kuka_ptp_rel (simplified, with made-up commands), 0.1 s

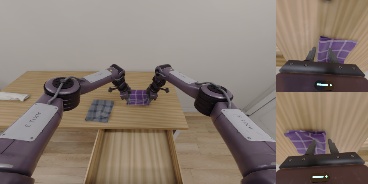R joints 79 9 -91 36 -69 7 27, 652 -78 879, 7 26 -96, -100 0 -7, 42. L joints 85 7 -112 40 -58 23 40, 656 65 881, 7 -26 -96, 100 0 7, 42. Torso joints 769. Base. Head 0 45. Camera 140 -1 1482, 70 0 -71, 0 -100 0

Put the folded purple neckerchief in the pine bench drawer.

L: PTP_REL {A1 -0.15, A2 -0.46, A3 -0.26, A4 -0.81, A5 0.07, A6 0.37, A7 -0.17}
